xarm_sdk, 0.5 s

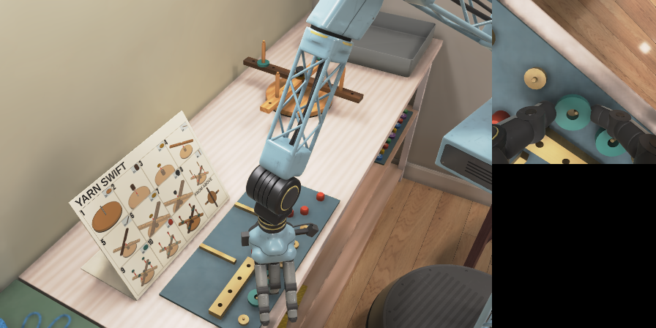R 329 586 31, 0 0 -100, -81 59 0, 35, tips 0 -32 175, 30 115 165, 0 26 177, -30 116 164. Base. Camera -171 1125 1006, 55 -52 -65, -69 -73 -1
arm.set_servo_cartesian([328.7, 586.4, 30.6, 179.9, 0.2, -125.9])
arm.set_gripper_position(193)
arm.move_thumb(0.0, -31.5, 175.4)
arm.move_index(30.3, 115.3, 164.5)
arm.move_middle(0.0, 26.3, 177.4)
arm.move_ring(-30.3, 116.5, 163.5)
base.move(0.0, 0.0, 0.0)

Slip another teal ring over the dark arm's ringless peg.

arm.set_servo_cartesian([329.8, 583.1, 52.5, 179.9, 0.1, -125.9])
arm.set_gripper_position(110)
arm.move_thumb(0.0, -20.8, 172.7)
arm.move_index(30.3, 100.2, 174.2)
arm.move_middle(0.0, 11.0, 173.0)
arm.move_ring(-30.3, 101.1, 173.7)
